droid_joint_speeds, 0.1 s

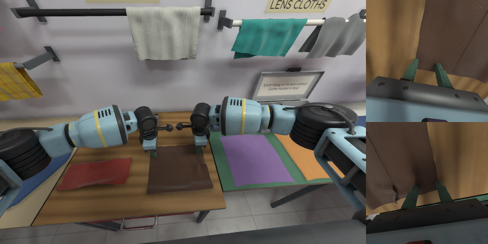R joints 109 24 -101 88 83 -76 -23, 526 -105 801, 0 -1 -100, 100 -3 0, 46. L joints 103 24 -93 87 78 -81 -26, 526 101 799, 0 0 -100, -100 0 0, 43. Torso joints 406. Base. Head -5 45. Camera 195 -7 1314, 70 -6 -71, -9 -100 0

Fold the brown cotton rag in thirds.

[-0.04, -0.01, -0.01, -0.03, -0.03, 0.03, -0.01, 0.59, -0.03, -0.02, -0.01, -0.04, -0.03, 0.03, -0.01, 0.61, 0.000, 0.000, 0.000, 0.00, 0.00, 0.00]
